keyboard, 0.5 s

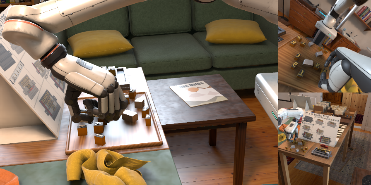R -124 448 835, 0 100 0, 100 0 -2, 10, tips 24 44 155, 25 89 157, 9 62 105, -14 57 93, -30 55 85. Camera 474, -2 40 91, 100 5 0

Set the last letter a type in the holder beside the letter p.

> f4 x8 thumb 0 5 0 index 0 -7 0
